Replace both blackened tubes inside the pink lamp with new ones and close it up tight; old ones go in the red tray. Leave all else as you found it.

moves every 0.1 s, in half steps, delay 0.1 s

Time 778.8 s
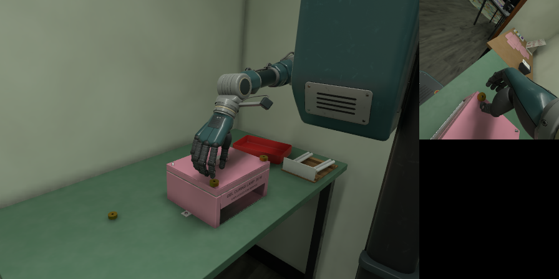C521 R506585423499600499447499415041t515519624i521575625m504575625r487576621l472578610e576531501

R498520497t500504500i500497500m500497500r500497500l500499500
R496538498501500497500t500506500i500495500m500495500r500495500l500497500
R496542498t500506500i500495500m500495500
R498532497t500505500i500495500m500495500r500495500l500497500
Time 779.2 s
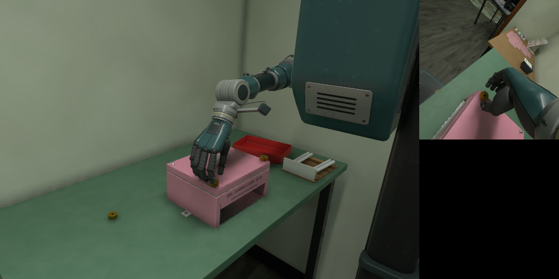C521 R506592423501600499447500415032t515524624i521571626m504571625r487571621l472576610e575534500

R501518497t500504500i500495500m500495500r500495500l500497500e502502499
Rt500504500i500495500m500495500r500495500l500496500
Rt500504500i500494500m500495500r500495500l500496500
Rt499504500i500494500m500495500r500495500l500496500
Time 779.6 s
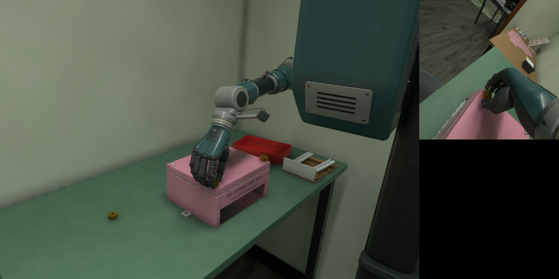C521 R506594423501600500447500415022t516528625i521565626m504565625r488565621l472572610e575534500

Rt499500500i500499500m500495500r500495500l500495500
Rt500501499i499497499m500500499r500495500l500494500
Rt501511497i499493498m500498499r500495500l500490500
Rt502520494i499488497m500496498
